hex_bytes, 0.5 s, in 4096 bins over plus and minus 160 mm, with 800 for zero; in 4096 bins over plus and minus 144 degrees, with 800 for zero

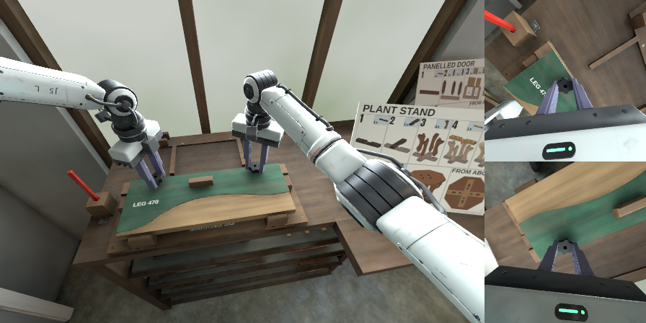R 40 459 423, 0 100 0, -92 0 39, 35. L -255 459 375, 0 100 0, 27 -1 96, 35. Base. Head 6 46. Camera 546, 0 72 70, 100 0 0

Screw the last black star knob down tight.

7FB7F48007FB80180097E7FA801801800800800953800800800800800
